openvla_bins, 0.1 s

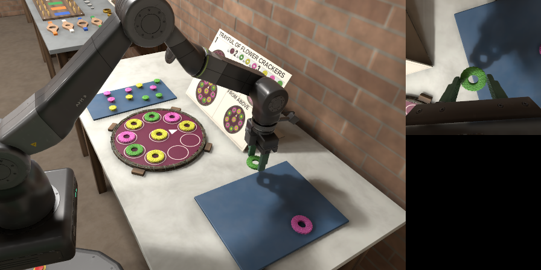R 161 74 963, -4 77 63, 33 61 -72, 56. Base. Camera 739, 4 -77 -63

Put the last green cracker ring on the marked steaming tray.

114 119 135 128 123 124 128 128 128 128
